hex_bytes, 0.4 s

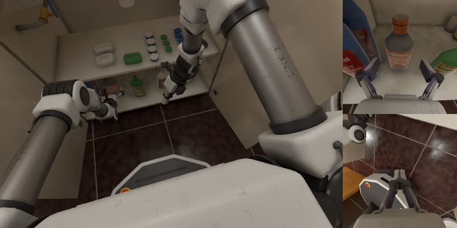R -28 628 382, -41 90 -18, 73 44 52, 0. L -334 774 537, -21 37 91, 98 0 22, 96. Camera 981, 0 89 45, 100 0 0

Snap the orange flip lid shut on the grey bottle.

800800800800800800FFF7DC7FD66B80080080000F
